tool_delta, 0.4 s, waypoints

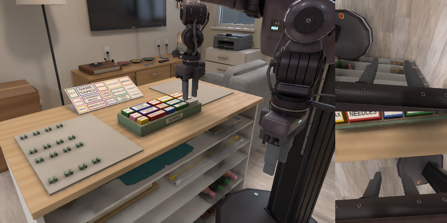R 84 300 815, 0 100 0, 73 0 68, 39. L 230 299 400, 0 100 0, -72 0 -69, 51. Base. Camera 467, 0 41 91, 100 0 0

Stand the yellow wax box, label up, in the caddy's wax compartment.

done
